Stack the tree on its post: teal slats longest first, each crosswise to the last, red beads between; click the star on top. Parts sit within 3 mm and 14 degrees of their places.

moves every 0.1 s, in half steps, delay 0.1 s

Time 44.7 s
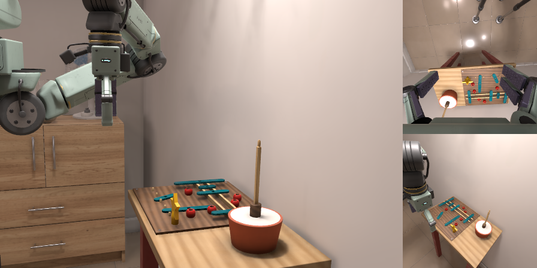C510 R453530450500600500475500597120e461497536

hold
B501498500
B502491500
B504483500
B506475500
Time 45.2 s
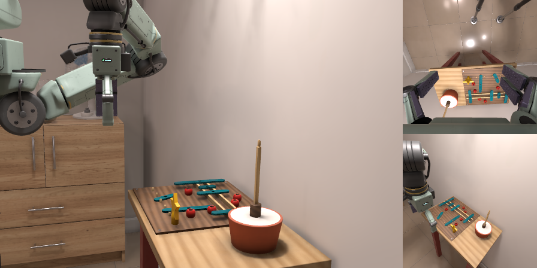C510 R454530449500600500475500597120e462497535

B507469500
B508464500
B508462500
B509462500
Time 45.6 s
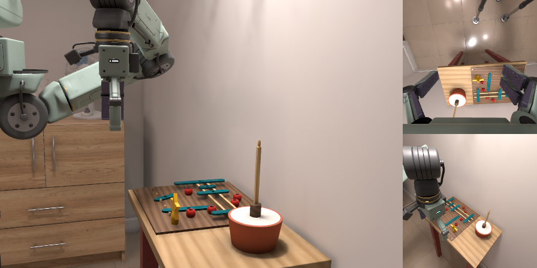C510 R461530436500600500475500597120e467497524

B508466500
B507471500
B505477500
B503485500
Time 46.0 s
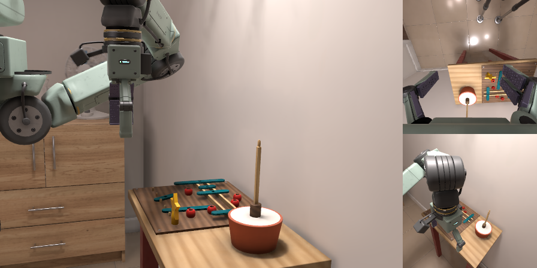C510 R468531422500600500475500597120e476497508

hold
hold
hold
hold
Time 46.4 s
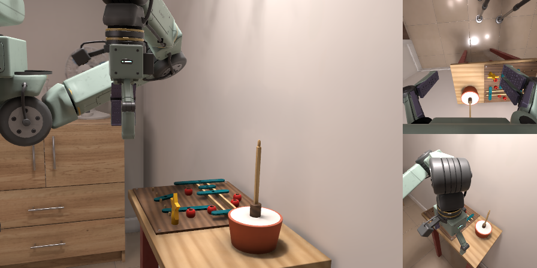C510 R468530421500600500475500597120e476497506

hold
hold
hold
R511508524500500500460
R522518553500500500460
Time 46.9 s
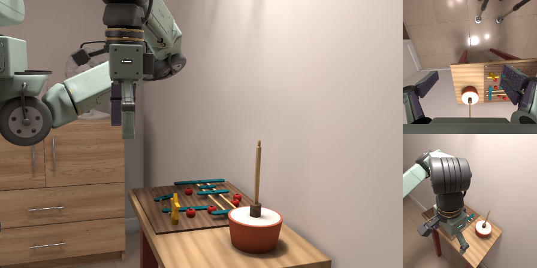C510 R469530421500600500475500597120e476497506

R531526579500498500460e467526579
R537530590500498500460e445514593
R540532597500498500460e427504599
R541534599500498500460e428512588
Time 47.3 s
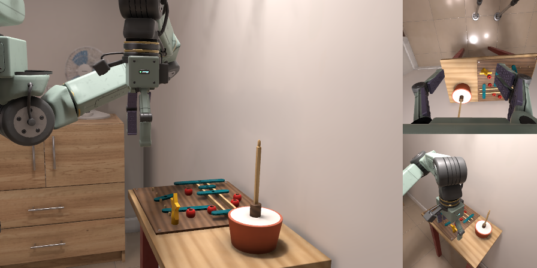C510 R475536436500600500474500597098e469502522

R541534599502498499460e424508579
R540534600502500499460e430518570
R538532599501500502460e431514559
R541532599500498500463e428512554
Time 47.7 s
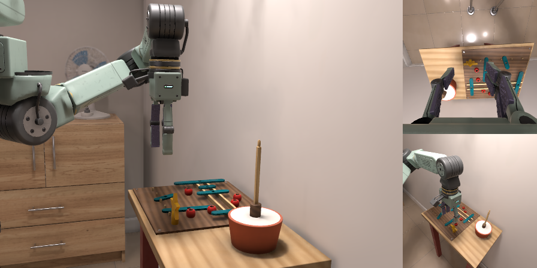C510 R483543457500600499474501596062e454505539

R541532599e435514543
R540532597502498499500e436502535
R540534597e443502527
R541534599502498499500
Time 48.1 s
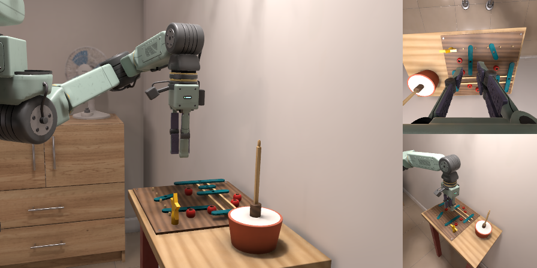C510 R492550478500600499473501596025e439508549

R541534599
R541532599502498499500
R540532597e474512512
R540532595502498499500e475492506
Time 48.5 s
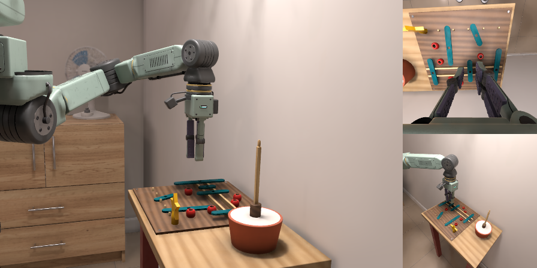C510 R500557500500600499471501596025e431514554

R539532593e484498505
R535530581e494512505
R528528564
R521526544502498499500
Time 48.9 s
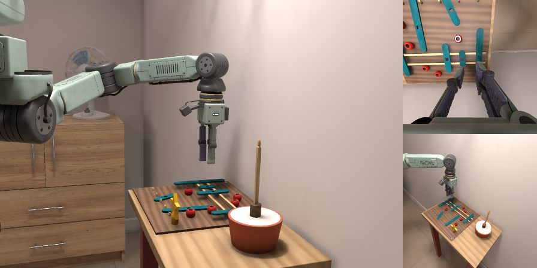C510 R508564519500600499471501596025e427514556

R511526522
R505526506
hold
R499504498
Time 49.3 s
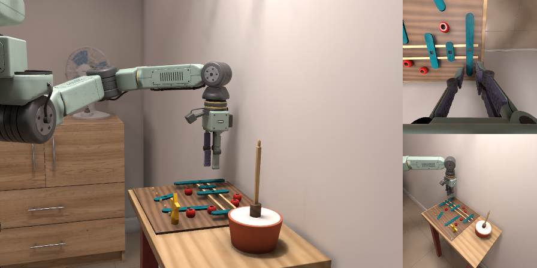C510 R511570526500600500470500595025e427518557

hold
hold
R502512499
R502524499
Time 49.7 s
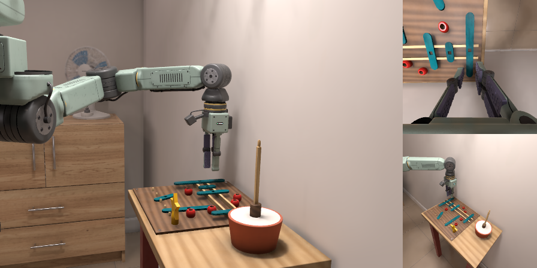C510 R511571525500600500470500595025e426518557

R502534499
R500536500
R500530500
R500520500
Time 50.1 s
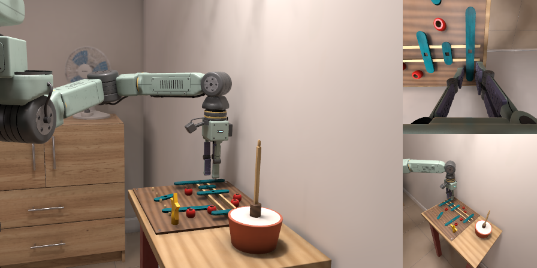C510 R511577525500600500470500595025e427521557

R499510498
hold
R500500500
R500500500500500500488
